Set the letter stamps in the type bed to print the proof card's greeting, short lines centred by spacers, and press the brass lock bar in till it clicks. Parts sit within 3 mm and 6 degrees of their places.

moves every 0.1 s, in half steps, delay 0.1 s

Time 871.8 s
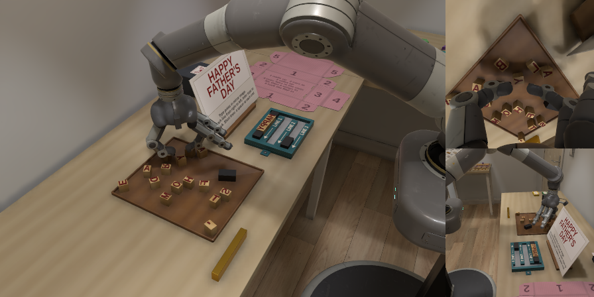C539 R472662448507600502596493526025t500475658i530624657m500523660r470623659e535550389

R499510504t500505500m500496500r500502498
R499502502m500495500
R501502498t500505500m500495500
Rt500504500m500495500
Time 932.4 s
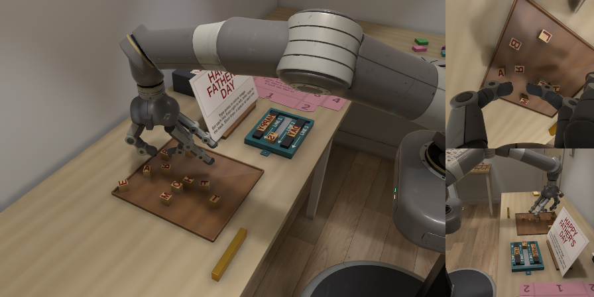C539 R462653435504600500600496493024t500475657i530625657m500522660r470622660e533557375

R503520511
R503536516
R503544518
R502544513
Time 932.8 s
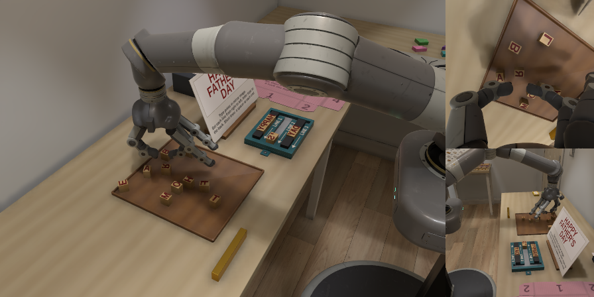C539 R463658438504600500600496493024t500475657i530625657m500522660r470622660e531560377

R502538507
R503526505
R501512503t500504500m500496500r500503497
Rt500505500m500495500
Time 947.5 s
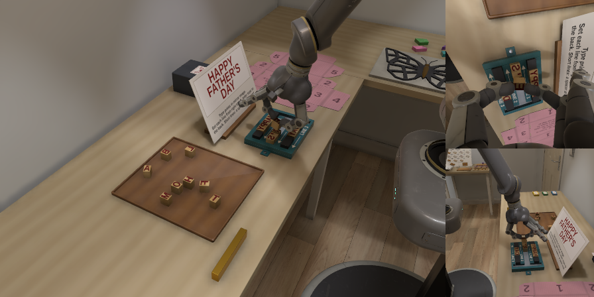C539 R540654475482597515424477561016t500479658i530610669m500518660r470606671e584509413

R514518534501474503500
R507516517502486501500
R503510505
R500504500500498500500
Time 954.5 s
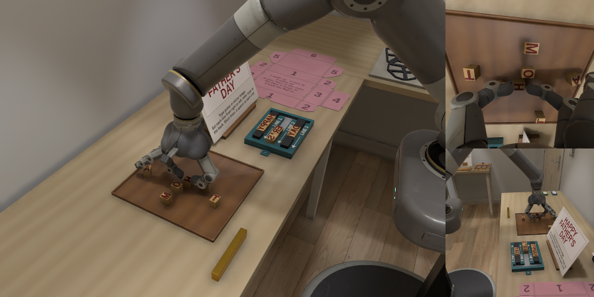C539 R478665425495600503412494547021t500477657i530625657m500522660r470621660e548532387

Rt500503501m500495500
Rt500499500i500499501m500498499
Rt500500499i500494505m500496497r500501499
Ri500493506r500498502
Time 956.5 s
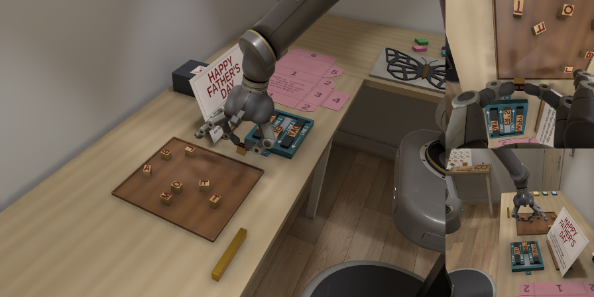C539 R518651446487599506413486547016t500478658i530610669m500518660r470611667e580509399

R583502581503502503500
R573506586503502503500r500499501e516498535
R564510590503500503500e504504539
R553516590503500505500e497508549
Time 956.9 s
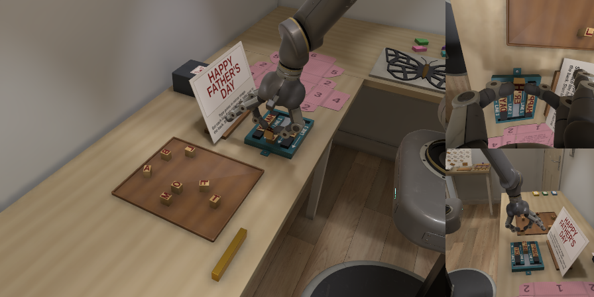C539 R535652464484598508414482548016t500478658i530610669m500518660r470611668e585508408

R545520590505502506500
R533522574
R519522552t500503498i500499500m500496498r500499501
R508516528502500501500i500498501r500497502
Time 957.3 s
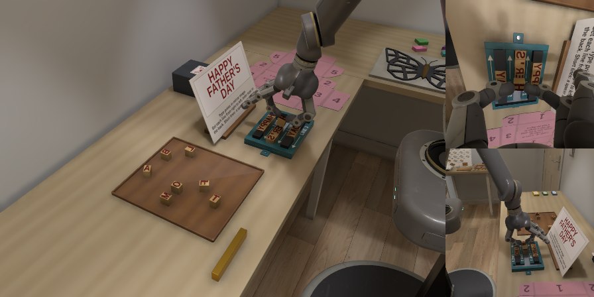C539 R544656482481598510415478548016t500478658i530609669m500518660r470610668e582512419

R501510509t500503499m500497499r500498501
R500504500t500502499i500501500r500499500
Rr500502499
Ri500501499m500496498
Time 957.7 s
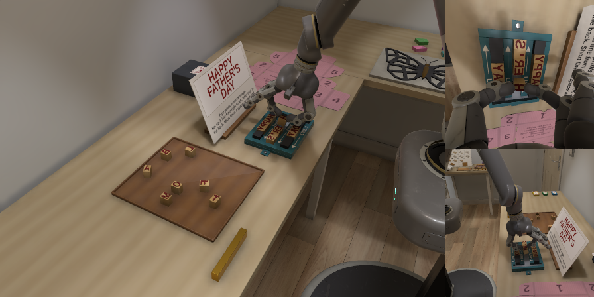C539 R545658484481598511415478548016t500479658i530609669m500518661r470608669e582513421

hold
hold
R501504498501500503500
R499508497
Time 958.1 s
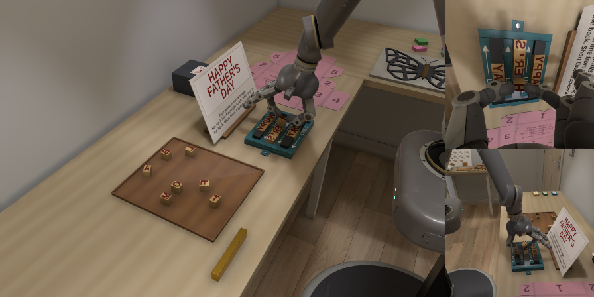C539 R545658484480597511415478548016t500479658i530609668m500518661r470610668e582512421

R501510498
R501514498
R501512498
R500508500
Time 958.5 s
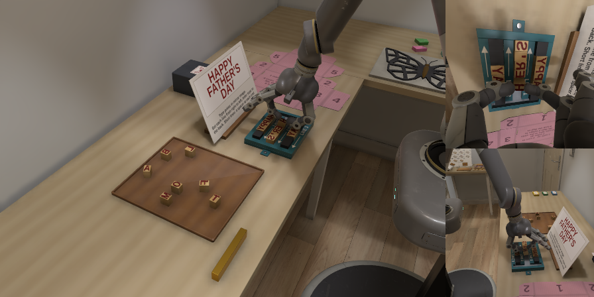C539 R545661484480597511415477548016t500479658i530609668m500518661r470610669e581513423

R502504501
R503502499
R499500497497500495500
R496502501493500489500
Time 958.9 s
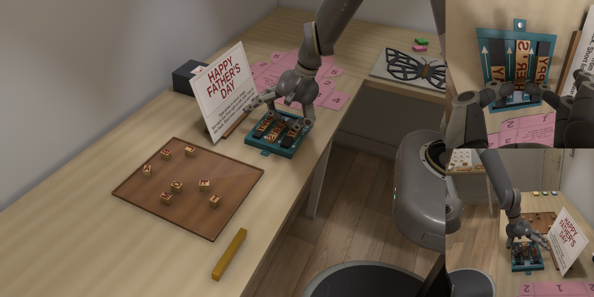C539 R545662483481598511415478548016t500479658i530609668m500518661r470610669e580514423

R495504503493500487500
R497506503493500487500
R496506501493500487500
R494508500493500487500
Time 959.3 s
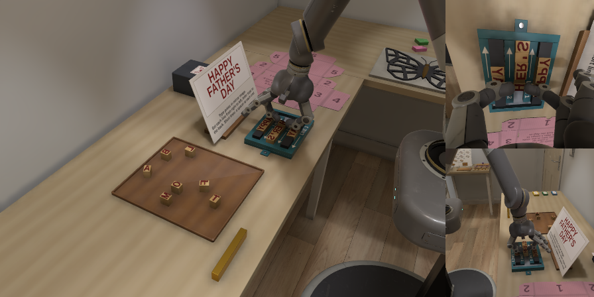C539 R544663484489599506413488549016t500479658i530609668m500518661r470610669e574516422

R494506498495500490500
R496504499496500492500
R496504499497500495500
R498502499
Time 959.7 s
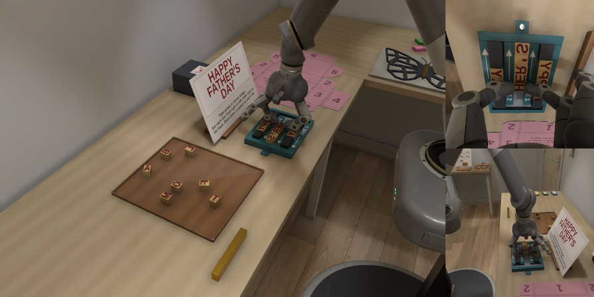C539 R543664483496600502413496549016t500479658i530609668m500518661r470610669e568520421

R501502498
hold
hold
R500500500t500501499m500498499
Rt500500501m500499500
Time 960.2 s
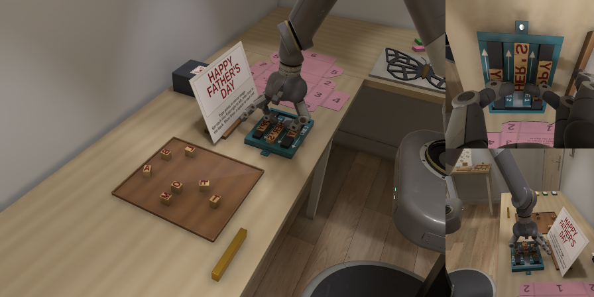C539 R543664483497600502413496549016t500479658i530609668m500518660r470610669e568520421

Rt500498500m500502500
R500496500t500497500m500503500
R500488500t500496500m500504500
R501476498t500498500i500504498r500503498
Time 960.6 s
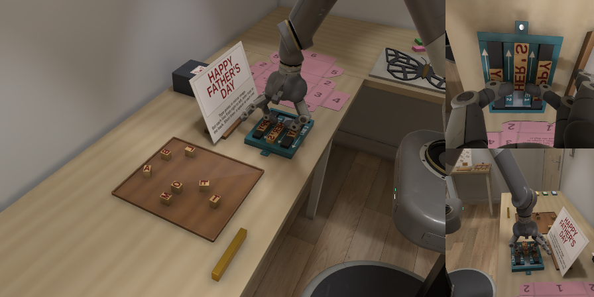C539 R543663483497600502413496549021t500476658i530609668m500521661r470610669e568519421

R496460492500504500500i500509494r500509493
R489450482500512500500i500511492r500511491
R473454458500526500500i500509492r500510492
R459466430500542500500i500507494r500507494
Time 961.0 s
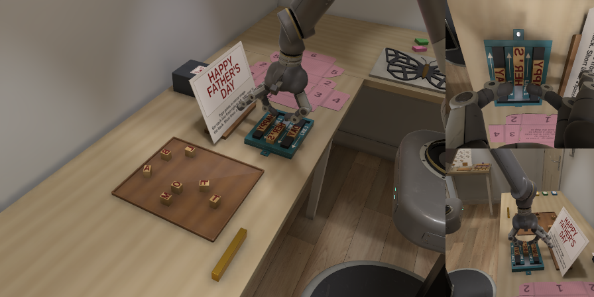C539 R540653478496600502419496558024t500475658i530620661m500522661r470620661e573515413

R448482414500554500500
R444496405500558500500i500503498r500502498e484500424
R443502402500560500500e479506420
R441500402500562500500r500501499
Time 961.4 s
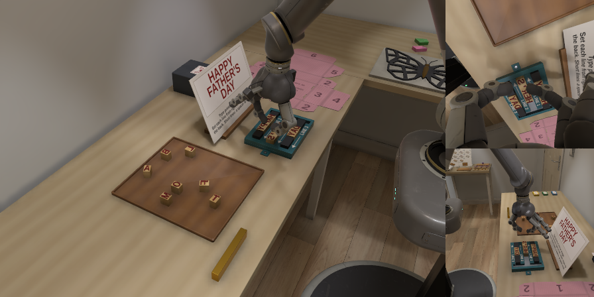C539 R528651458497600504451495587024t500475658i530625657m500522661r470624657e571514396

R441500402500562500500
R442500400500562500500
R438500396500564500500
R437502394500566500500e480534405
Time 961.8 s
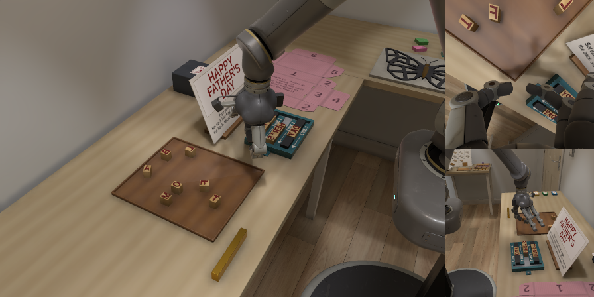C539 R515651436500600506498494600024t500475658i530625657m500522661r470624657e567518377

R437504394500566500500e480542404
R438504396500564500500e485546409
R448504412499554502500e488542427
R461504437499540502500e491532449
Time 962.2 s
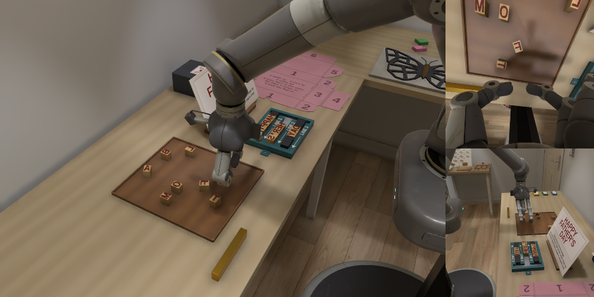C539 R502652414503600506544494590024t500475658i530625657m500522661r470625657e564528357

R476504463498524499500
R490502484498510499500
hold
R502500501
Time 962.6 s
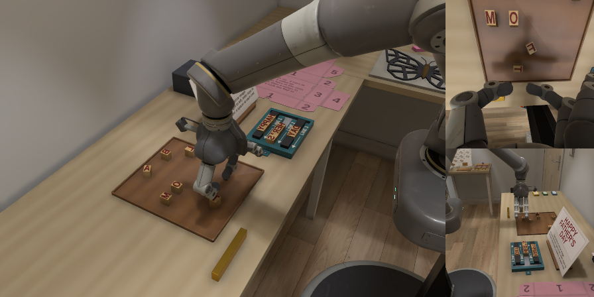C539 R499652408503600505554494584024t500475658i530625657m500522661r470625657e563531353

hold
hold
hold
hold
R495510503
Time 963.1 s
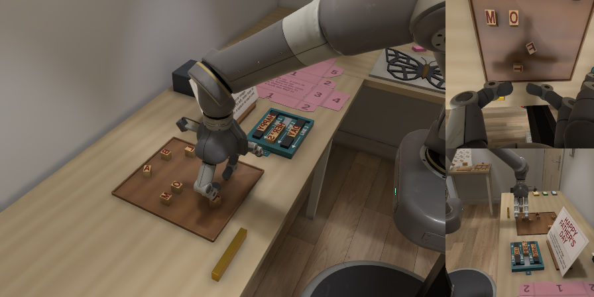C539 R499652408503600505554494584024t500475658i530625657m500522661r470625657e563530354

R490522505
R485536508
R484546510
R487546508
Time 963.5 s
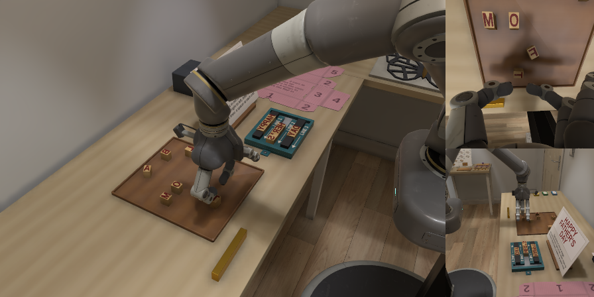C539 R496660410504600505554494584024t500475658i530625657m500522661r470625657e557535354

R494540505
R497526503
R497512501t500504500m500495499
Rt500505500m500494499
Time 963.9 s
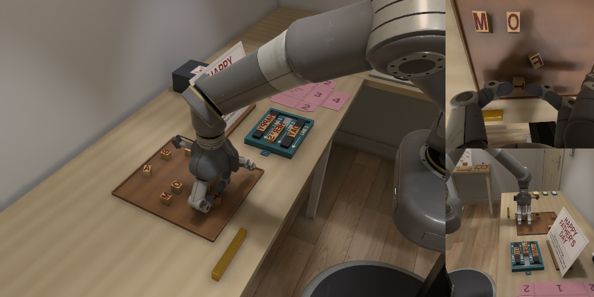C539 R495666411504600505554494584022t500476658i530625657m500521661r470625657e553539355

R503500499t500505500
Rt500504500m500495500
Rt500500499m500498499r500499501
Rt500501498i500496503m500496497r500495504
Ri500493506m500496497r500493505
